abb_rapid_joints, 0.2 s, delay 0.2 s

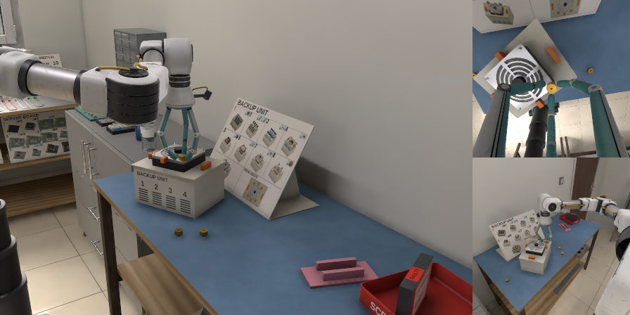R joints 79 52 -77 118 85 -96 -165, 521 -210 1001, 0 0 -100, -64 -77 0, 28, tips 0 -20 199, 18 11 199, -18 11 199. Torso joints 415. Base. Camera -37 -1368 1463, 51 79 -35, 84 -54 1
MoveAbsJ [78.9,52.1,-77.4,118.4,85.0,-96.3,-164.7], vmax, fine, tool0;
g_MoveTo 28.3;
Set_thumb [0.0,-20.3,199.0];
Set_index [17.6,10.5,199.2];
Set_middle [-17.9,10.7,199.2];
Set_torso [415.0];
Set_base [0.0,0.0,0.0];

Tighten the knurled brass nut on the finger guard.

MoveAbsJ [78.8,52.1,-77.4,118.3,85.0,-96.3,-165.5], vmax, fine, tool0;
g_MoveTo 20.8;
Set_thumb [0.0,-16.3,199.0];
Set_index [13.6,8.5,199.2];
Set_middle [-14.9,8.7,199.2];
